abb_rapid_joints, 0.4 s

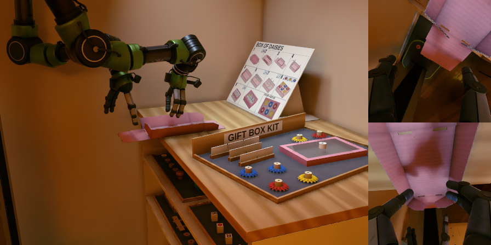R joints -17 19 72 42 -92 110, 504 -10 70, -24 -1 -97, 5 -100 0, 62, tips 0 -40 139, 12 39 140, -12 39 140. L joints -37 -14 113 14 -69 153, 333 6 75, -5 10 -99, 46 -88 -11, 126, tips 0 75 146, 12 -74 147, -12 -74 147. Torso joints 720. Base. Camera 174 -1280 413, 27 92 -28, 96 -29 -3
T_ROB_R: MoveAbsJ [-16.5,19.1,71.8,41.9,-92.3,110.0], vmax, fine, tool0;
T_ROB_R: g_MoveTo 62.0;
T_ROB_R: Set_thumb [0.0,-40.3,139.5];
T_ROB_R: Set_index [11.5,38.9,139.9];
T_ROB_R: Set_middle [-11.5,38.7,139.7];
T_ROB_L: MoveAbsJ [-37.3,-14.1,113.0,14.4,-68.6,153.5], vmax, fine, tool0;
T_ROB_L: g_MoveTo 126.1;
T_ROB_L: Set_thumb [0.0,75.4,145.8];
T_ROB_L: Set_index [11.5,-73.9,146.7];
T_ROB_L: Set_middle [-11.5,-73.7,147.0];
Set_torso [720.3];
Set_base [0.0,0.0,0.0];

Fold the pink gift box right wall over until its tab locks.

T_ROB_R: g_MoveTo 101.4;
T_ROB_R: Set_thumb [0.0,-62.2,141.9];
T_ROB_R: Set_index [11.5,58.9,140.8];
T_ROB_R: Set_middle [-11.5,58.9,140.5];
T_ROB_L: Set_thumb [0.0,75.9,146.3];
T_ROB_L: Set_index [11.5,-74.5,146.6];
T_ROB_L: Set_middle [-11.5,-73.2,147.1];
